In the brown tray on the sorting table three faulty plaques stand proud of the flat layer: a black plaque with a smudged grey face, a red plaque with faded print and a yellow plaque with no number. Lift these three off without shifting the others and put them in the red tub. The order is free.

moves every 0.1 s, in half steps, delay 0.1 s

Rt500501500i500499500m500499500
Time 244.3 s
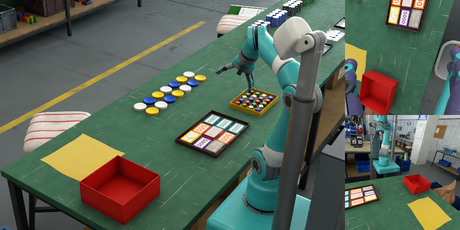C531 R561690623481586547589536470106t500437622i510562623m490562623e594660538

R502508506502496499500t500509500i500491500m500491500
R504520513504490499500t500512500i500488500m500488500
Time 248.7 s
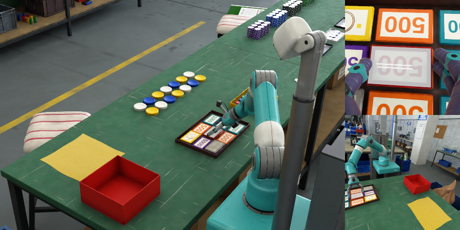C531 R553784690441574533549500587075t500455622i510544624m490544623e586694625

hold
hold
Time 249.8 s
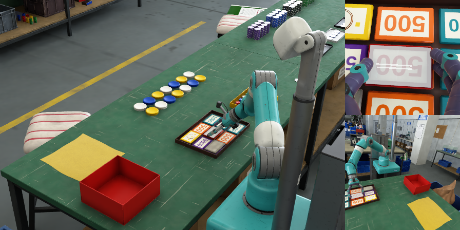C531 R553784690441574534549500587069t500458622i510538623m490544623e586694625

R500496500
R500492500t500510499i500495499m500490500
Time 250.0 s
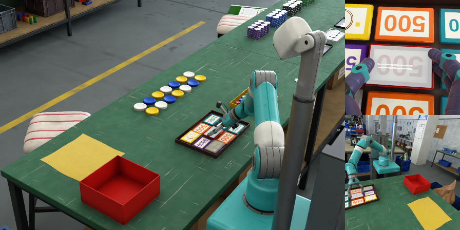C531 R553784690441574533549500587066t500459622i510534623m490544623e586694625

R500486500t500510499i500496499m500488500
R500480500m500487500
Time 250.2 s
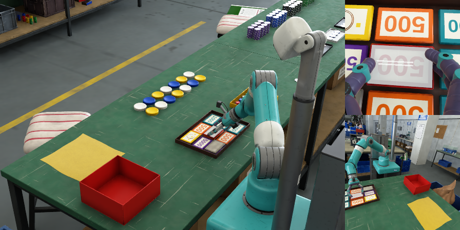C531 R553783690441574534549500587064t500460622i510532623m490544623e586693625

R500476500
R500476500
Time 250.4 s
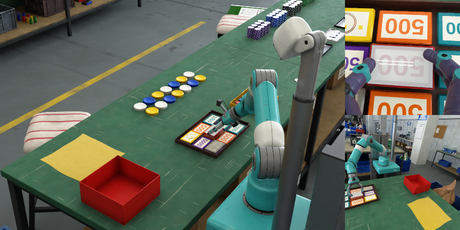C531 R553780690441574534549499587063t500460622i510530623m490544623e586691624

R499484498
hold
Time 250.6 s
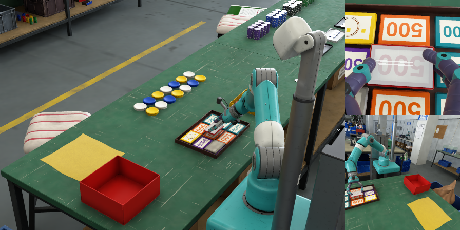C531 R553778689441574534549499587063t500460622i510530623m490544623e586690623

hold
hold
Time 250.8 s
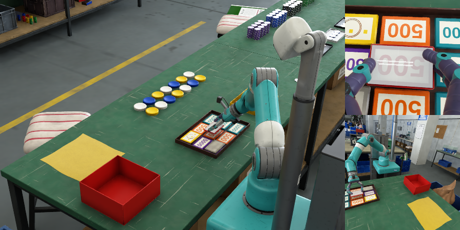C531 R553778689441574534549500587063t500460622i510530623m490544623e586690623

R485492486500496500500
R469486467500492500500
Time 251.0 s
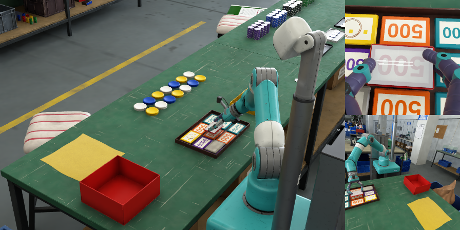C531 R552777688441574533548499588063t500460622i510530623m490544623e585689622

R453478449500490500500
R441472436500486500500
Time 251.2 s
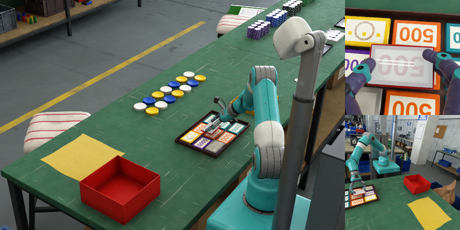C531 R547775683440574531545499589063t500460622i510530623m490544623e583686620

R435470430499484498500
R432468427499484498500
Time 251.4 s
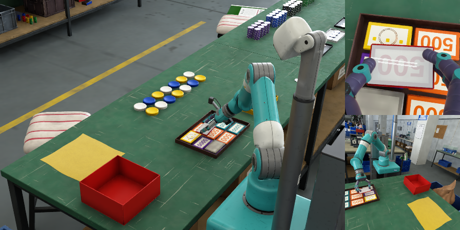C531 R540772675439574528540499592063t500460622i510530623m490544623e579681616

R431468425500484500500
R434468426500484500500
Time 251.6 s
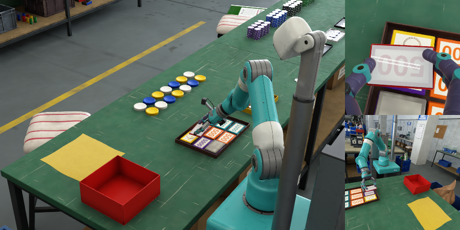C531 R533768667438574525535498594063t500460622i510530623m490544623e576676611

R432470427498482501500
R431470425498482501500
